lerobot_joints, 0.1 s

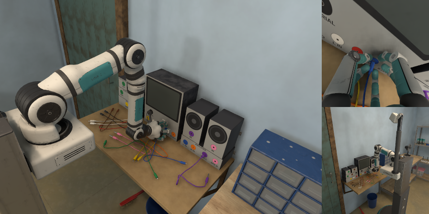R joints 2 68 114 -1 -67 108, 653 -15 63, 90 -1 -43, -14 -95 -27, 33, tips 0 -25 147, 23 -7 146, 14 19 147, -15 19 145, -22 -7 145. Torso joints 894. Base. Camera -96 -623 853, 63 55 -55, 69 -72 7
{"j1.pos": 2.1, "j2.pos": 67.8, "j3.pos": 114.5, "j4.pos": -1.4, "j5.pos": -66.9, "j6.pos": 107.7, "grip.pos": 21, "thumb_x.pos": 0.0, "thumb_y.pos": -25.3, "thumb_z.pos": 146.6, "index_x.pos": 22.7, "index_y.pos": -7.4, "index_z.pos": 146.3, "middle_x.pos": 14.1, "middle_y.pos": 19.3, "middle_z.pos": 146.6, "ring_x.pos": -14.9, "ring_y.pos": 19.2, "ring_z.pos": 145.1, "little_x.pos": -22.4, "little_y.pos": -6.9, "little_z.pos": 144.9, "t1.pos": 893.6, "forward.pos": 0.0, "left.pos": 0.0, "turn_left.pos": 0.0}

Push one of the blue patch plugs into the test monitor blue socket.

{"j1.pos": 2.2, "j2.pos": 67.8, "j3.pos": 114.7, "j4.pos": -1.8, "j5.pos": -67.7, "j6.pos": 108.1, "grip.pos": 27, "thumb_x.pos": 0.0, "thumb_y.pos": -28.6, "thumb_z.pos": 146.6, "index_x.pos": 27.2, "index_y.pos": -8.9, "index_z.pos": 146.8, "middle_x.pos": 16.5, "middle_y.pos": 23.3, "middle_z.pos": 146.6, "ring_x.pos": -19.9, "ring_y.pos": 24.2, "ring_z.pos": 146.1, "little_x.pos": -30.8, "little_y.pos": -8.6, "little_z.pos": 144.1, "t1.pos": 893.5, "forward.pos": 0.0, "left.pos": 0.0, "turn_left.pos": 0.0}
